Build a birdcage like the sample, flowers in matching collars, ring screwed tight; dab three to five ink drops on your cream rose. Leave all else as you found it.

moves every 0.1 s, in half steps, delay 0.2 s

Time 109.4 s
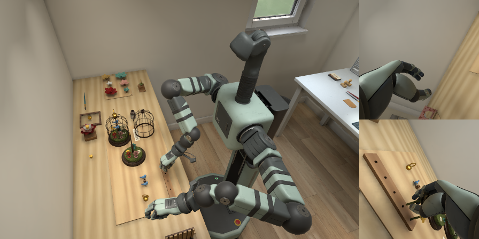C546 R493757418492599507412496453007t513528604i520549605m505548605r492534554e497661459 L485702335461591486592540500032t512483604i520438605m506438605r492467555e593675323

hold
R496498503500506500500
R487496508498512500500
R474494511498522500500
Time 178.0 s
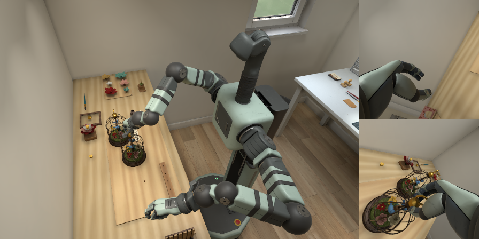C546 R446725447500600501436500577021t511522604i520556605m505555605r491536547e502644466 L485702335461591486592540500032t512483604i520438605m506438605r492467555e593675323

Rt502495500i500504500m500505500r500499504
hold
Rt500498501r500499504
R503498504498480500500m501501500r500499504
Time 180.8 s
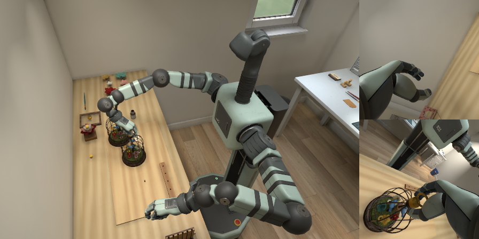C546 R445725447500600500595500468031t512518605i520561605m506561605r491534556e484666487 L485702335461591486592540501032t512483604i520438605m506438605r492467555e594675323

Ri500496500m500496500
Rt500505500i500496500m500496500
Rt500499500i500496500m500496500
Rt500503499i500499500m500499500
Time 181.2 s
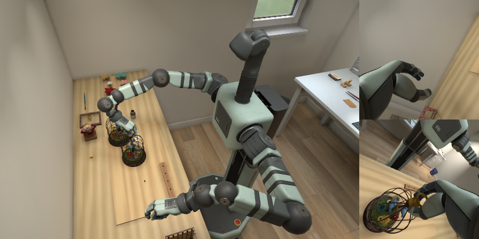C546 R445725447500600500595500468023t513522605i520557605m506557605r491534556e484666487 L485702335461591486592540501032t512483604i520438605m506438605r492467555e594675323

Rt501511497i499497499m500497499r500500498
Rt502517495i499495498m499495498
R501500504500520500500t502518494i499493498m499494497r500500497
R501502506500562500500t501518494i499492498m499492497
R503504508500594502500m500492497r500500498
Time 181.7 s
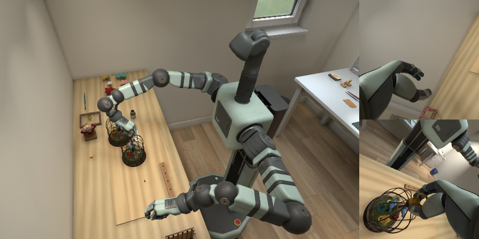C546 R445725447500600500594500466018t513525604i520555605m505555605r491534554e484666487 L485702335461591486592540501032t512483604i520438605m506438605r492467555e594675323

R503502506500606502500t502517494i498490497m500492497r500500498
R503502506498608500500m500491497r500500498e529438574
R503502504498608500500t505517494r500500498
R503502504500606500500r500501498
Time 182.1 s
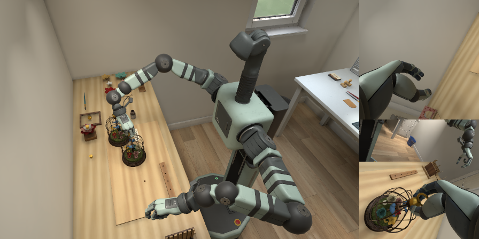C546 R445725448500600500551500414016t511526604i520555605m505555605r491534551e488654500 L486702335460591486592540501032t512483604i520438605m506438605r492467555e594675323

R503500504502606500500e531462544
R503500504502608500500
R504500502500608500500r500501498
R504500502500606500500
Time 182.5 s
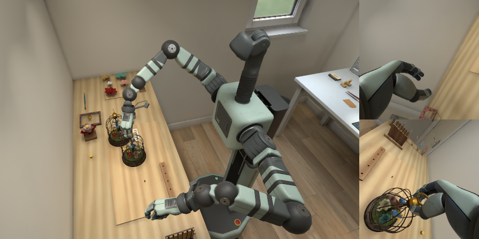C546 R446725448500600500474500403016t512526604i520555605m504555605r491535549e495643513 L485702335461591486592540501032t512483604i520438605m506438605r492467555e594675323

R504500502502606500500
R504500500502608500500
R504502499500608500500
R502502500500606500500
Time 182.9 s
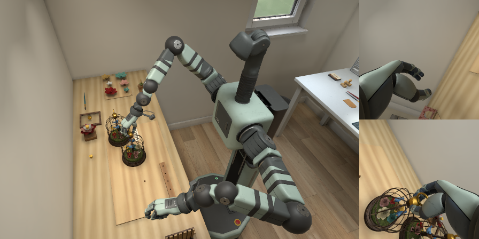C546 R446725448500600500413500451016t513526604i520555605m504555605r491535547e500635508 L485702335461591486592540501032t512483604i520438605m506438605r492467555e594675323

R502500500502606500500
R500500500502608500500
R498500502500608500500
R498500502500588500500t501510497i499494498m500496498
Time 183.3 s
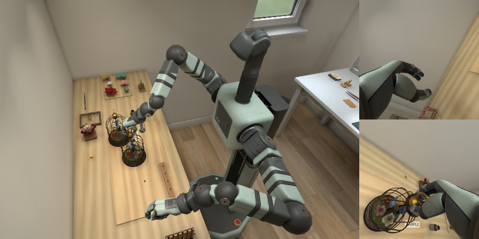C546 R446725447500600501404500528016t513526604i520555605m504554605r491535547e502634485 L485702335461591486592540501032t512483604i520438605m506438605r492467555e594675323

R500500502500546500500t500501500i501500500m500499500
Rt501500500i500501500m500501500
Ri500502500m500501500
Rt502500500m500501500
